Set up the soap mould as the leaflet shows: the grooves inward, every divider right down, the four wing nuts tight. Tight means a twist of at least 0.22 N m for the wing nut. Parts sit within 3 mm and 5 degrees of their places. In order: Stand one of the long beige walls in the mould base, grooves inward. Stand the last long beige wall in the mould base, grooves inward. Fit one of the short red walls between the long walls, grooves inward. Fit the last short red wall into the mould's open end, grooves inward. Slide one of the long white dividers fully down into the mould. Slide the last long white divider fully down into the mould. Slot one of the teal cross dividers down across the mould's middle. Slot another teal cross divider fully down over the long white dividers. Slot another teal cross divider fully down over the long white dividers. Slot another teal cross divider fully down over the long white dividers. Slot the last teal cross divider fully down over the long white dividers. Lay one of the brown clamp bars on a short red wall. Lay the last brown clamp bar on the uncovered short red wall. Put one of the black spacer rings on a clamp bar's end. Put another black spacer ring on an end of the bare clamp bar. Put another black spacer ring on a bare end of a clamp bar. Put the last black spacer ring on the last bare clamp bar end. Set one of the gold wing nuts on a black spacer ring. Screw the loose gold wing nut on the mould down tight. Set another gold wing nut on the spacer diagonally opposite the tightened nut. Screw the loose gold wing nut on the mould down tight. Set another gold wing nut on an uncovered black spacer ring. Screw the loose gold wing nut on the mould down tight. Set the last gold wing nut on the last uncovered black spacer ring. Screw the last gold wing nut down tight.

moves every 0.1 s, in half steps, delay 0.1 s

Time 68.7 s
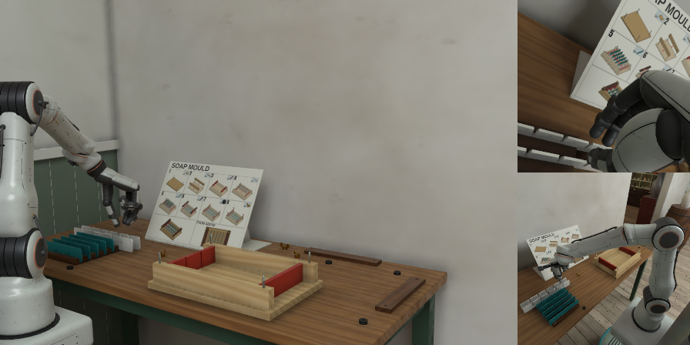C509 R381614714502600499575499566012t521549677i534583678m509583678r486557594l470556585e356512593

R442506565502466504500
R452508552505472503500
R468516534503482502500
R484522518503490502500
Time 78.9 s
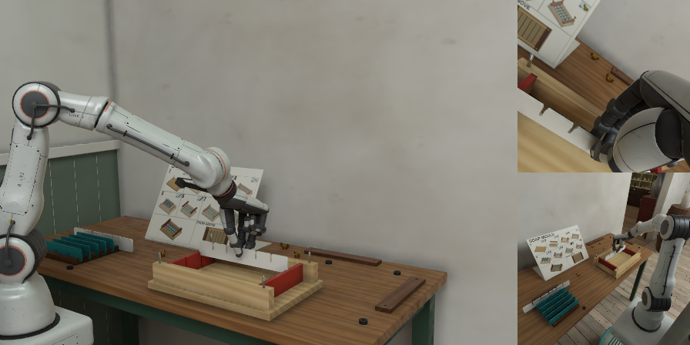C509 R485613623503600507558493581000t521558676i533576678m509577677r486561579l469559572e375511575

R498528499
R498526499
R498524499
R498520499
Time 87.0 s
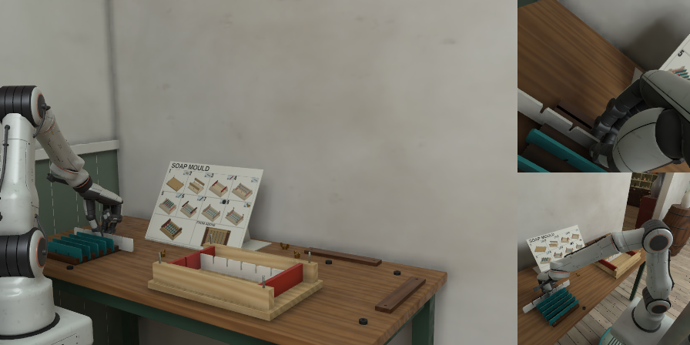C509 R365627721501600500558500581000t521557676i533576678m509577677r486557591l470556582e354514600

R501462498r500500496
R501448498r500500496l500501497
R499446497i496484494r499501496l500501497
R501452498
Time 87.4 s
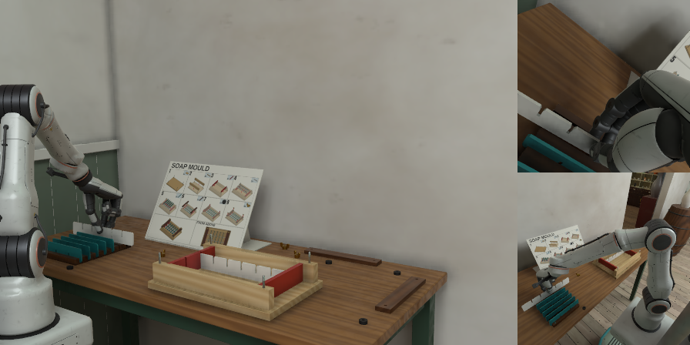C509 R365620721501600500558499581000t522557676i535575678m510576677r486557586l470557578e354513597

R501464498r500501496l500501497
R501480498
Rr500501497l500501497
hold
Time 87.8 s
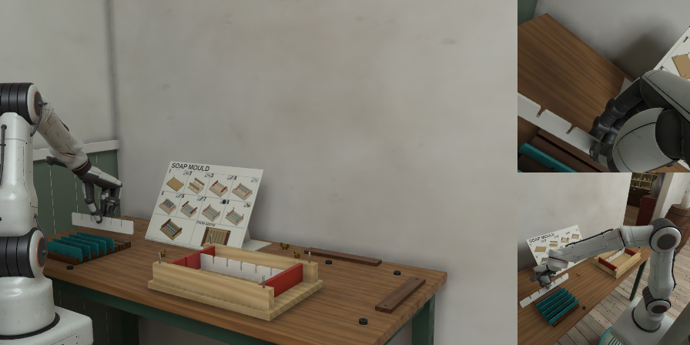C509 R365613721501600500558499581000t522557676i535575678m510576677r486558582l469559574e354512594

Rr499502498
R502496497
R508480491
R516464482
R538468460
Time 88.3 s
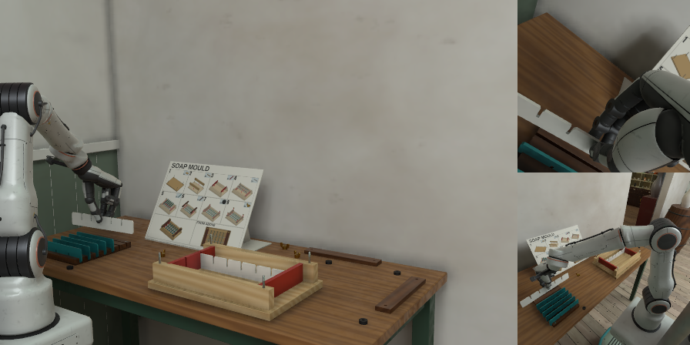C509 R365612720501600500558500581000t522557676i535575678m510576677r486560579l469560572e354512593

R559484438
R570494429502500501500
R573494423
R574494422501502498500
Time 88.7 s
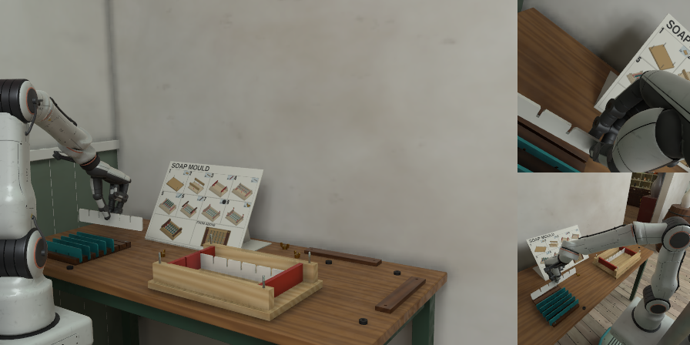C509 R377607709500600501558499582000t522557676i535575678m510576677r486560579l469560572e356510581

R573494423
R575494425
R575494425501502498500
R576494423
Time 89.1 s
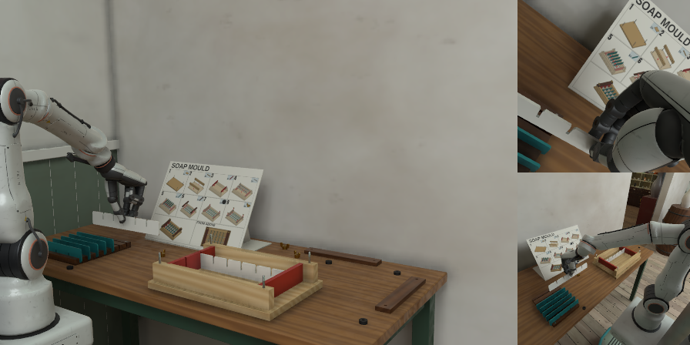C509 R393606693500600502558498581000t522557676i535575678m510576677r486560579l469560572e354509567

R574494422
R576494423
R575496425499502497500
R575496425
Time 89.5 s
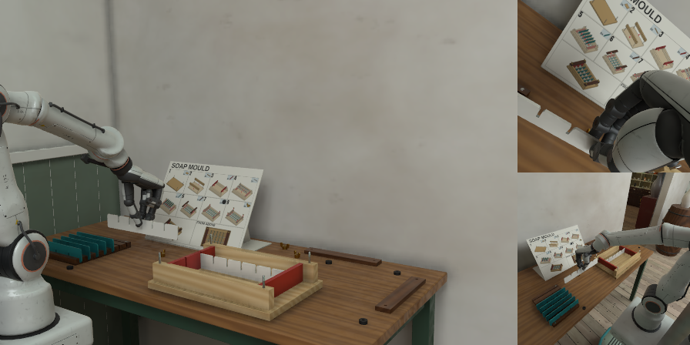C509 R411605674501600503559497581000t522557676i535575678m510576677r486560579l469560572e345511557

R576496423499502497500
R576496423
R573496423
R573496423t505531487r500501500
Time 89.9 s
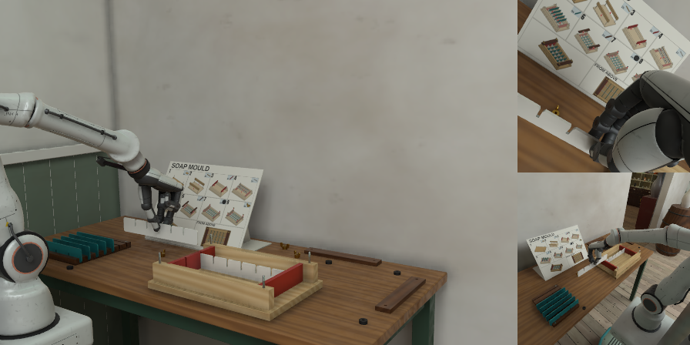C509 R426605660501600505559496580000t522557676i535575678m510576677r486560579l469560572e340512557

R576496423499502497500
R575496425
R573498423
R573498423498500499500
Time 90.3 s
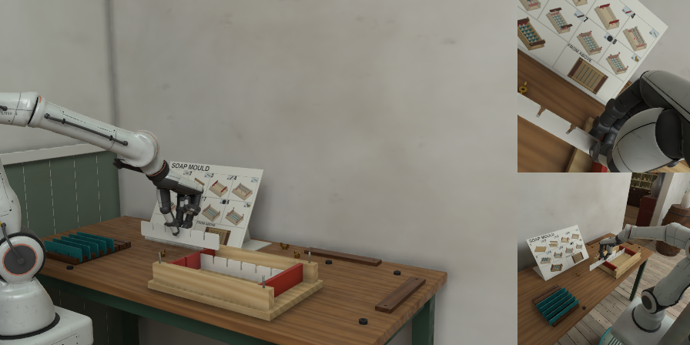C509 R442604644502600506560494580000t522557676i535575678m510576677r486561580l469560572e339511563

R575496425
R575496425498502499500
R573498423
R572498425500502500500
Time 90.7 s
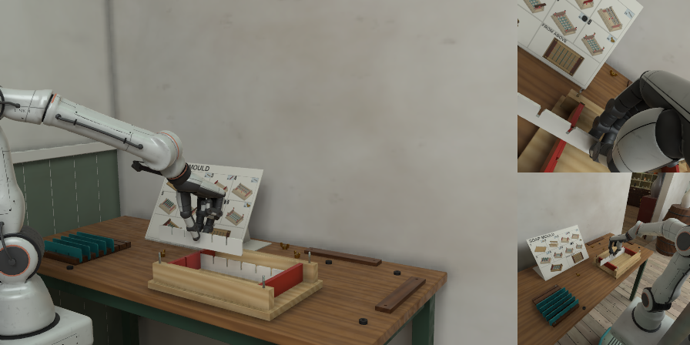C509 R459603627503600507560493580000t522557676i535575678m510576677r486561580l469560572e346510570

R568498432
R558502440
R544508454
R523520475
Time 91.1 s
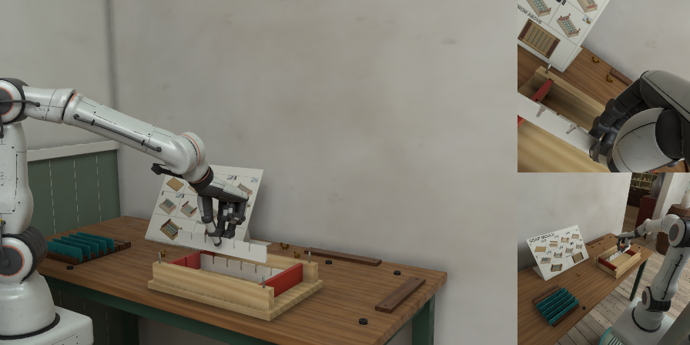C509 R473603613502600508560493580000t522557676i535575678m510576677r486561580l469560572e358509572

R508528491
R500518500
R497504501
hold
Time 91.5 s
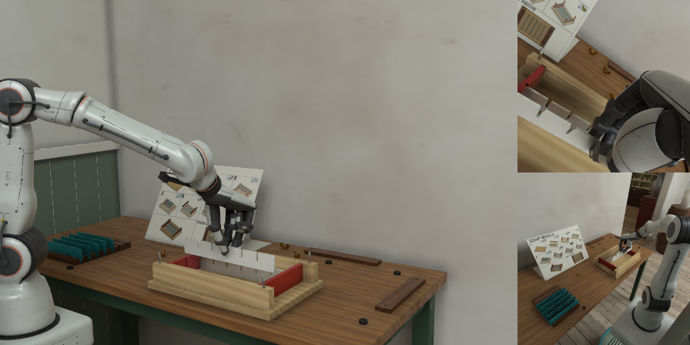C509 R477607609502600507560493579000t522557676i535575678m510576677r486561580l469560572e363509572

hold
hold
hold
R499500502
R498500503501500498500
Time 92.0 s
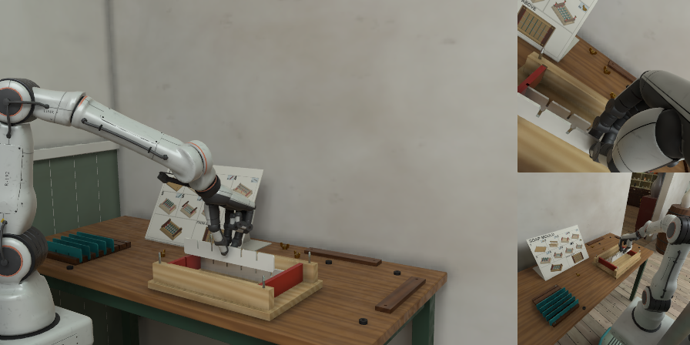C509 R477607609503600507560493579000t522557676i535575678m510576677r486561580l469560572e363509572

hold
hold
hold
R498500499
R498504499
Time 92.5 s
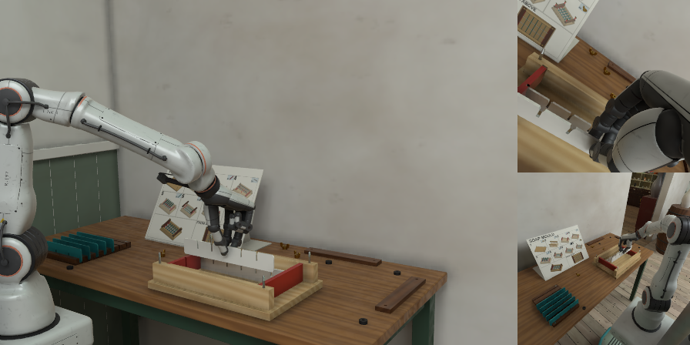C509 R477607610503600507560492579000t522557676i535575678m510576677r486561580l469560572e362509572

R499508497
R499508497
R500508500
R499508502
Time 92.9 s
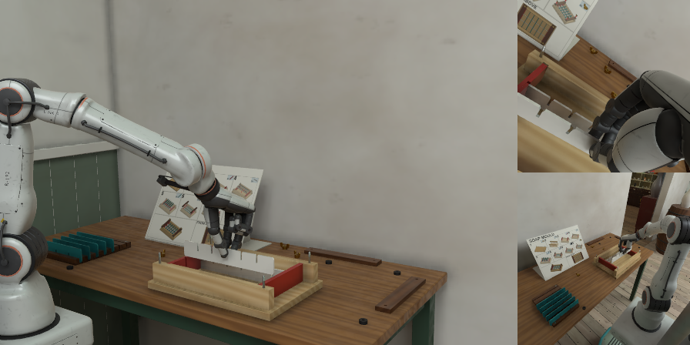C509 R477609609503600507560492579000t522557676i535575678m510576677r486561580l469560572e363509572

R497510501
R498510499
R500508500
R500508500
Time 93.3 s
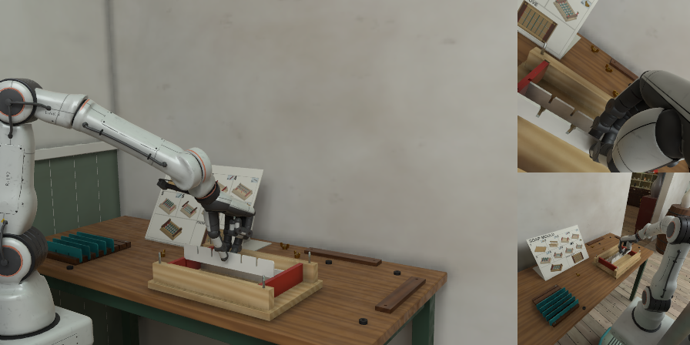C509 R477612609503600507560492579000t522557676i535575678m510576677r486561580l469560572e364510572

R498506499t506531487i495484493m497486493
hold
hold
hold
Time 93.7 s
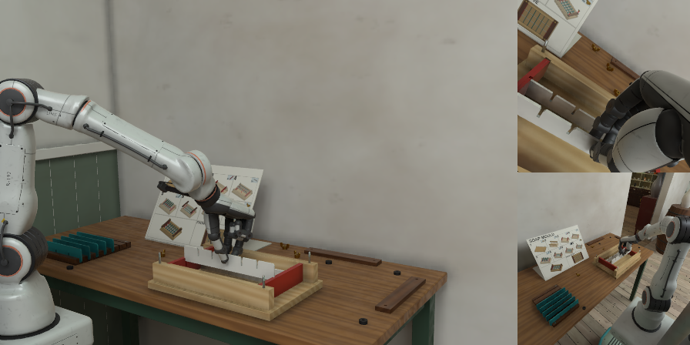C509 R477613609503600507560492579000t521557676i534575678m508577677r486561580l469560572e365510572

R499510502
R499524502
R500530500
R498528499
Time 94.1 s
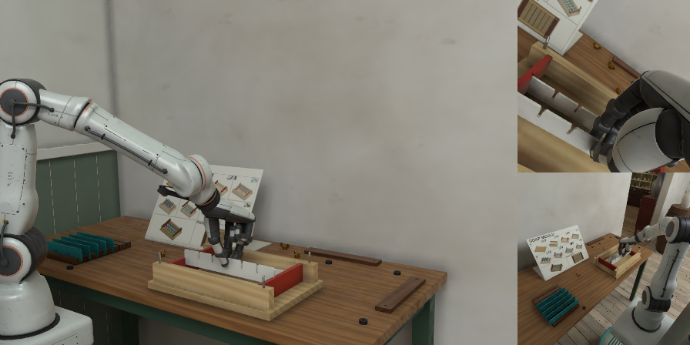C509 R477616609503600507560492579000t521557676i534575678m508577677r486561580l469560572e366510572

R497526501
R497522501
R498516499
R498512499
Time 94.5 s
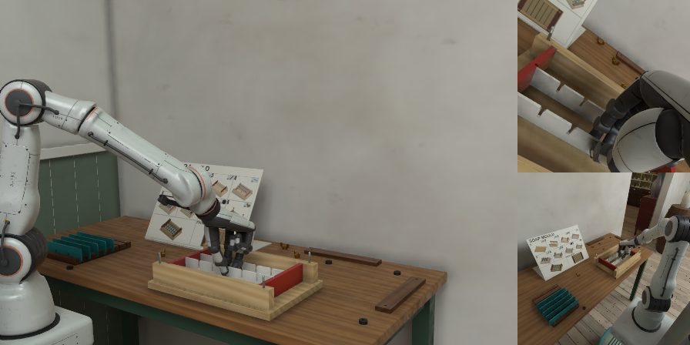C509 R477622609503600507560492579000t521557676i534575678m508577677r486561580l469560572e369510572

hold
hold
hold
R499504502
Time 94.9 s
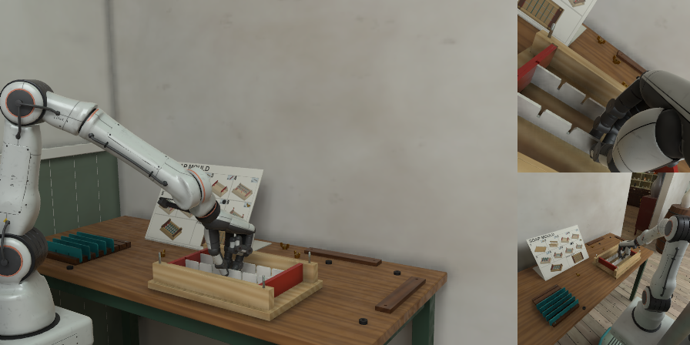C509 R477623609503600507560492579000t521557676i534575678m508577677r486561580l469560572e369510572

R499506502
R497506501
hold
hold
